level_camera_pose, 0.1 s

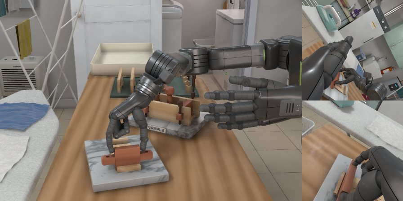R -61 423 804, 4 95 -31, -97 -3 -24, 43, tips 15 8 125, 15 86 125, 6 45 63, -10 43 55, -22 42 51. L 171 223 697, -58 -6 81, 81 -14 56, 28, tips 55 -104 74, 26 -141 101, 5 -153 102, -17 -145 97, -40 -123 85. Base. Camera 506, 0 35 94, 100 0 0
R485606451504595469403497476043t500500500i500500500m500500500r500500500l500500500 L543556424442494581581486556028t500500500i500500500m500500500r500500500l500500500 B500500500

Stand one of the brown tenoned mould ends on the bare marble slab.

R485606451504595469403496476051t500492500i500508500m500499504r500498504l501498503 L543556424442494581581486557028i500497496l500500501
